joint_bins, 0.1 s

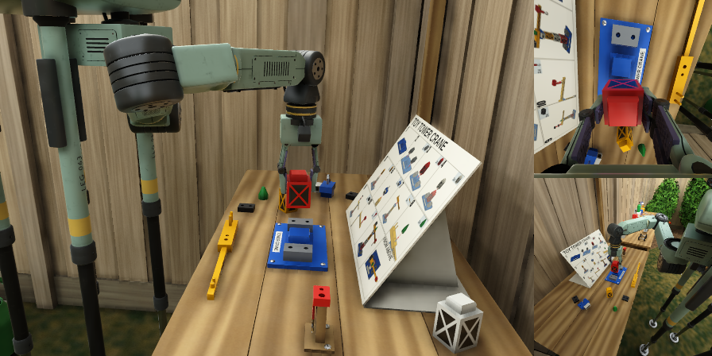R joints 66 105 -78 134 -71 88 141, 554 27 874, -1 1 -100, -95 -31 1, 51. Torso joints 605. Base. Camera 744 -834 1173, -28 91 -31, 96 29 1

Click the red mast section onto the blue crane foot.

132 125 122 129 121 124 130 88 128 128 128 128
